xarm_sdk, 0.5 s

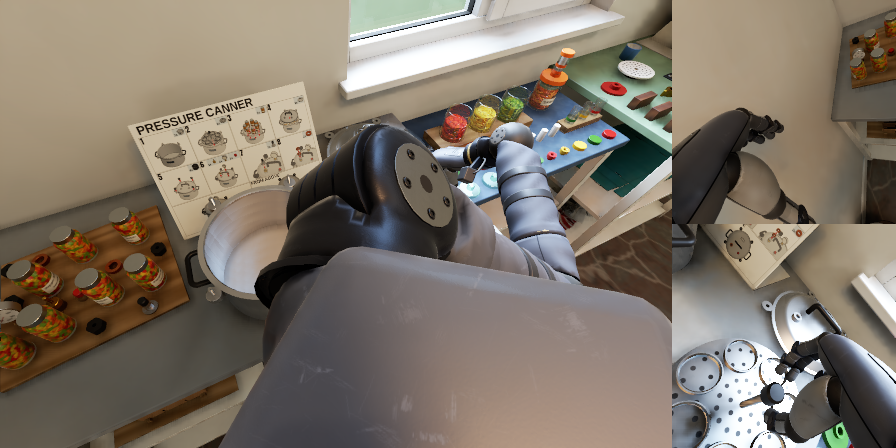R -60 -632 131, -1 1 -100, 83 -56 -1, 40, tips 15 19 124, 24 74 125, 6 74 125, -10 40 66, -22 39 59. L 423 286 480, 0 0 -100, -96 27 0, 96, tips 15 12 123, 21 -106 124, 4 -106 125, -13 -107 122, -28 -104 102. Base. Head -78 55. Camera 65 -70 726, 12 -56 -82, -98 -21 0
right.set_servo_cartesian([-60.1, -632.2, 131.2, -179.2, -0.3, 56.1])
right.set_gripper_position(354)
right.move_thumb(15.0, 19.3, 124.2)
right.move_index(23.7, 74.4, 125.2)
right.move_middle(6.0, 74.2, 124.9)
right.move_ring(-9.9, 40.0, 65.8)
right.move_little(-21.6, 39.0, 59.3)
left.set_servo_cartesian([422.8, 286.2, 480.0, -180.0, 0.0, -105.9])
left.set_gripper_position(850)
left.move_thumb(15.0, 12.0, 123.1)
left.move_index(21.1, -105.7, 124.2)
left.move_middle(4.0, -106.2, 125.3)
left.move_ring(-12.6, -106.9, 121.5)
left.move_little(-28.2, -104.4, 102.2)
base.move(0.0, 0.0, 0.0)
head.move(-78.0, 55.0)

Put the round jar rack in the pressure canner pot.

right.set_servo_cartesian([-59.4, -632.5, 113.7, -179.2, -0.2, 56.1])
right.set_gripper_position(356)
right.move_thumb(15.3, 19.6, 124.2)
right.move_index(23.8, 73.8, 125.2)
right.move_middle(6.0, 74.4, 124.9)
right.move_ring(-9.9, 40.0, 65.6)
right.move_little(-21.4, 39.0, 59.2)
left.set_servo_cartesian([423.1, 285.9, 480.0, -180.0, 0.0, -105.9])
base.move(-0.1, 0.0, 0.0)
